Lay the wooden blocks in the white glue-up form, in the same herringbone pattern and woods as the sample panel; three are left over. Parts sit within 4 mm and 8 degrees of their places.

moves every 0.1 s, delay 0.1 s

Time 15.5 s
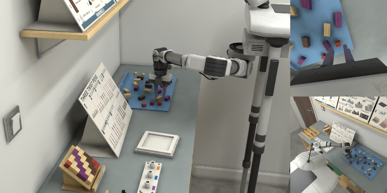C525 R520716704500600500594500467030e574646633

R500519500
R500516500
R500511500
R500505500
R500502500
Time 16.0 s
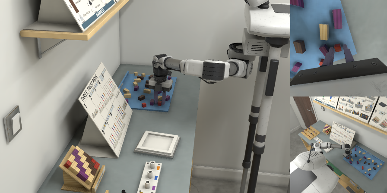C525 R520724704500600500594500466030e573650633

hold
R500500500500500500470
hold
hold
hold
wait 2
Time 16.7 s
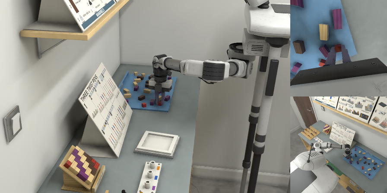C525 R520724704500600500594500466018e573650633

hold
hold
R500487500
R500474499500499500500
R499471494500497500500
R497479485500493500500
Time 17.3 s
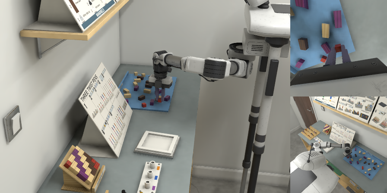C525 R520719704500600500594500466018e574647633

R493489468500486500500
R491496451500478500500
R489499439500472500500
R488500435500470500500
R488500434499470500500
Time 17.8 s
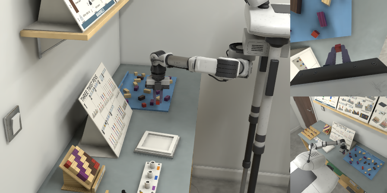C525 R516713682500600501600500500018e585645628

R488500433499470500500
R488500433499470500500
R488500434499470500500
R488500434499470500500
R487500434499470501500
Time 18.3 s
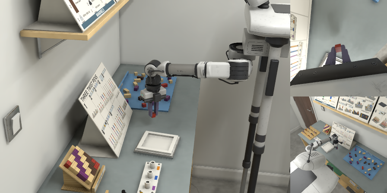C525 R509713648500600500586499551018e595646624

R487501433499470501500
R487502434499470500500
R487503436499471500500
R488503440499473500500
R490503450499478501500
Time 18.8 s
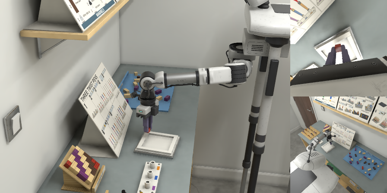C525 R503714615501600501548499588018e593649623

R492503463499483501500
R495502478499490501500
R497501489499495500500
hold
R499500499
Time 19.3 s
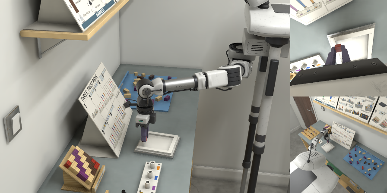C525 R500715601500600500528500596018e588653624

hold
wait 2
R501501502
R501503503500499500500
R501508502
R500513500
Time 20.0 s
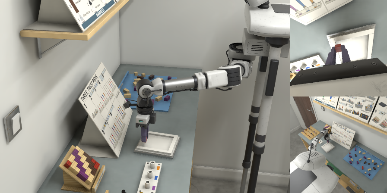C525 R500716601500600500527500596018e588653624

R500514500
R499511500
R499508500
R499507500
R499506500
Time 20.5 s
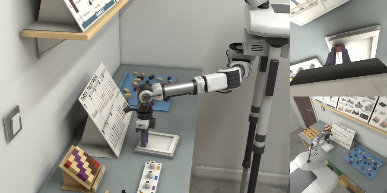C525 R500721601500600500527500596018e588655624

R499505500
hold
hold
R500501501500500500510
hold
hold
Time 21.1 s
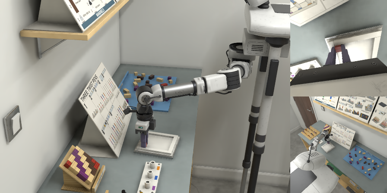C525 R500723601500600500527500596018e587656623

hold
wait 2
R500501499
hold
hold
R500493499
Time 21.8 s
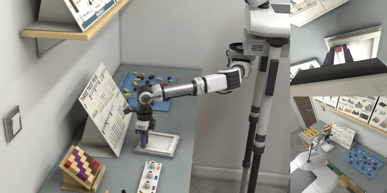C525 R500723602500600500527500596028e587656623

R500485500500500500503
R501482506
R503486515500498500500
R507492533500496500500
R511497551500494500500
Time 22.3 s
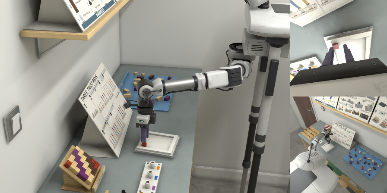C525 R501717605500600500525500597031e589653624

R514500563500493500500
R514500567501492500500
R515501569501492499500
R515501570501492499500e503498500
R514500569500493500500e499500500
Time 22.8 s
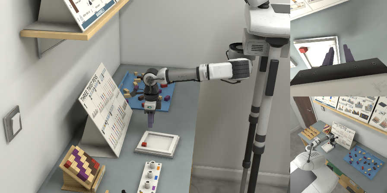C525 R508717638500600499513500599031e596645624

R514500569500493500500e494499502
R514499569501492500500e489504502
R515500569501492500500e484505504
R514500569501492500500
R514500569500492499500e472493513
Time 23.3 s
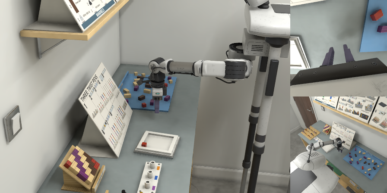C525 R515716673499600500499500600031e592645625

R514500569500492499500e466506512
R514500568500493500500e463508515
R515500568501493500500
R515500568500492500500
R515500568500492500500e455503531
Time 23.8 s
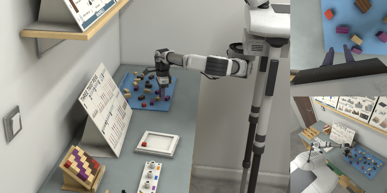C525 R523716708500600500486500599031e575645633

R514500568500492500500e453511533
R514501568501492500500e454507541
R514500568500492500500e457496549
R514500568500493500500
R514501568500493500500
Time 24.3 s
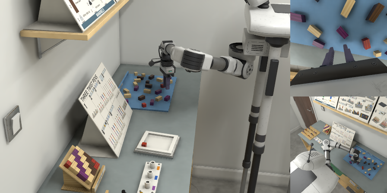C525 R531716743500600499472501596031e552645653

R513502565501492501500
R513502561501493501500
R510501551501494500500
R508501539500496500500
R504501523500497500500
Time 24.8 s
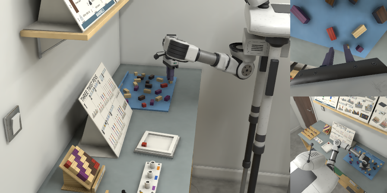C525 R537717773500600500461500592031e538643682

R502500512
hold
hold
hold
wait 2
R501503501500501500500
